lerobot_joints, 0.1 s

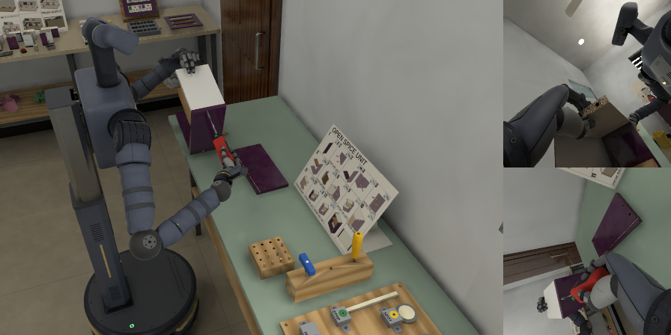R joints -18 52 -1 125 120 -36 66, 406 -158 1073, 7 93 35, 71 20 -67, 26, tips 15 27 123, 22 60 123, 1 75 125, -13 72 120, -28 65 108. L joints 15 42 10 105 147 -81 -58, 395 229 1209, -4 -93 -37, 2 37 -93, 9, tips 15 -33 124, 24 -57 125, 5 -57 125, -10 -43 56, -22 -42 51. Torso joints 757. Base. Camera -46 -1446 2086, 31 72 -63, 92 -39 1
{"right_j1.pos": -18.3, "right_j2.pos": 51.8, "right_j3.pos": -0.6, "right_j4.pos": 124.8, "right_j5.pos": 119.9, "right_j6.pos": -35.6, "right_j7.pos": 66.1, "right_grip.pos": 27, "right_thumb_x.pos": 15.0, "right_thumb_y.pos": 26.8, "right_thumb_z.pos": 123.2, "right_index_x.pos": 21.9, "right_index_y.pos": 59.6, "right_index_z.pos": 123.3, "right_middle_x.pos": 1.5, "right_middle_y.pos": 75.1, "right_middle_z.pos": 125.5, "right_ring_x.pos": -12.5, "right_ring_y.pos": 72.0, "right_ring_z.pos": 120.5, "right_little_x.pos": -28.0, "right_little_y.pos": 65.5, "right_little_z.pos": 108.4, "left_j1.pos": 14.7, "left_j2.pos": 42.3, "left_j3.pos": 10.3, "left_j4.pos": 105.4, "left_j5.pos": 147.3, "left_j6.pos": -81.0, "left_j7.pos": -58.3, "left_grip.pos": 9, "left_thumb_x.pos": 14.6, "left_thumb_y.pos": -32.8, "left_thumb_z.pos": 123.9, "left_index_x.pos": 24.0, "left_index_y.pos": -56.8, "left_index_z.pos": 125.1, "left_middle_x.pos": 5.5, "left_middle_y.pos": -56.9, "left_middle_z.pos": 125.1, "left_ring_x.pos": -10.5, "left_ring_y.pos": -43.0, "left_ring_z.pos": 55.7, "left_little_x.pos": -22.0, "left_little_y.pos": -41.8, "left_little_z.pos": 50.7, "t1.pos": 757.5, "forward.pos": 0.0, "left.pos": 0.0, "turn_left.pos": 0.0}

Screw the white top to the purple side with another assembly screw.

{"right_j1.pos": -18.7, "right_j2.pos": 52.1, "right_j3.pos": -1.2, "right_j4.pos": 126.2, "right_j5.pos": 119.5, "right_j6.pos": -34.2, "right_j7.pos": 67.6, "right_grip.pos": 11, "right_thumb_x.pos": 21.8, "right_thumb_y.pos": 69.0, "right_thumb_z.pos": 102.2, "right_index_x.pos": 19.8, "right_index_y.pos": 46.7, "right_index_z.pos": 118.3, "right_middle_x.pos": 5.0, "right_middle_y.pos": 48.4, "right_middle_z.pos": 114.6, "right_ring_x.pos": -10.6, "right_ring_y.pos": 61.6, "right_ring_z.pos": 118.4, "right_little_x.pos": -26.3, "right_little_y.pos": 65.0, "right_little_z.pos": 108.2, "left_j1.pos": 14.3, "left_j2.pos": 42.0, "left_j3.pos": 10.3, "left_j4.pos": 105.8, "left_j5.pos": 147.2, "left_j6.pos": -81.1, "left_j7.pos": -58.5, "left_grip.pos": 0, "left_thumb_x.pos": 20.6, "left_thumb_y.pos": -80.0, "left_thumb_z.pos": 95.9, "left_index_x.pos": 17.2, "left_index_y.pos": -28.0, "left_index_z.pos": 108.2, "left_middle_x.pos": 4.9, "left_middle_y.pos": -36.0, "left_middle_z.pos": 113.2, "left_ring_x.pos": -10.7, "left_ring_y.pos": -43.3, "left_ring_z.pos": 55.6, "left_little_x.pos": -21.5, "left_little_y.pos": -41.8, "left_little_z.pos": 50.6, "t1.pos": 757.6, "forward.pos": 0.0, "left.pos": 0.0, "turn_left.pos": 0.0}
